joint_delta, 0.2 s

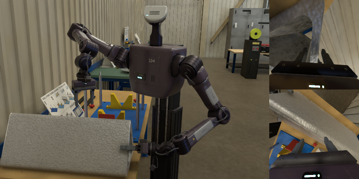R joints 133 42 -122 119 -74 25 94, 421 -182 300, 1 0 -100, 93 -38 1, 70. L joints -25 28 -11 106 -37 23 156, 383 49 110, 52 -86 -2, 75 44 50, 52. Torso joints 723. Base. Camera 1249 769 715, -77 -58 -27, -61 79 2

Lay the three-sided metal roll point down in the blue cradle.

R499500500501501499500500 L507502486497512497503500 B500500500
